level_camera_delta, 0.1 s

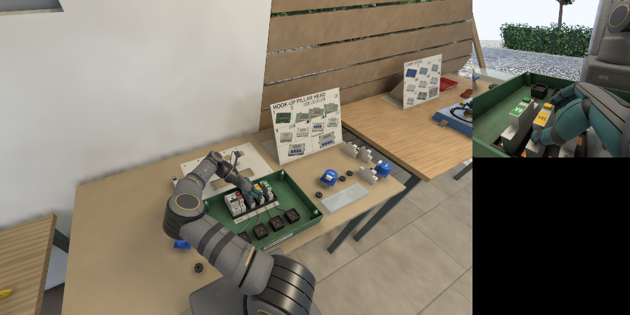R 87 659 481, 65 73 21, 43 -12 -90, 43, tips 13 9 105, 17 65 106, 4 64 106. Base. Camera 731, 0 70 71, 100 0 0

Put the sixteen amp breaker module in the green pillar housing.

R500495500500500500502t500499500i500502500m500502500 B500500500
